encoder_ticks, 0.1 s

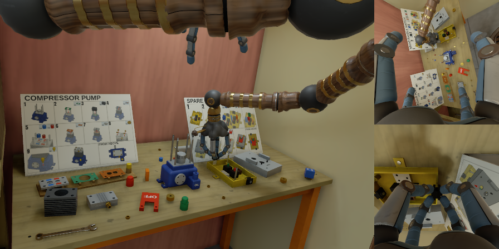R joints 44 55 -85 69 46 -90 83, 746 -383 70, -5 -21 -98, 55 -82 15, 25, tips 0 -23 177, 22 2 176, 3 22 176, -21 -2 177. L joints 38 80 -60 132 -96 85 -78, 546 -35 607, 27 -56 -78, -96 -24 -16, 195, tips 0 110 179, 110 0 179, 0 -110 179, -110 0 179. Torso joints 617. Camera -85 634 601, 69 -66 -29, -66 -74 11
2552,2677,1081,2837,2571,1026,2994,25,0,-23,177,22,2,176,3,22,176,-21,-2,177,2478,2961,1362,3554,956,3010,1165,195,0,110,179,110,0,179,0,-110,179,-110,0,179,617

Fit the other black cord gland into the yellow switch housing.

2545,2675,1081,2827,2568,1027,3000,10,1,-13,172,9,-10,169,-8,10,170,-9,10,171,2478,2960,1362,3553,956,3010,1164,195,0,110,179,110,0,179,0,-110,179,-110,0,179,617
